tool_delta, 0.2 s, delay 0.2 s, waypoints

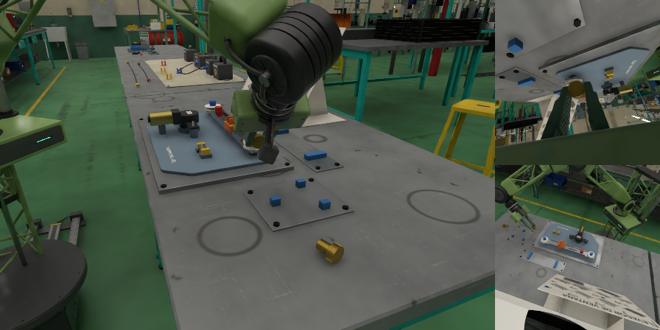R 16 216 571, -16 71 69, -98 0 -22, 23. Base. Camera 301, 0 42 91, 100 1 0

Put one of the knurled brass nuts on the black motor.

R454510496495498467477 B500500500
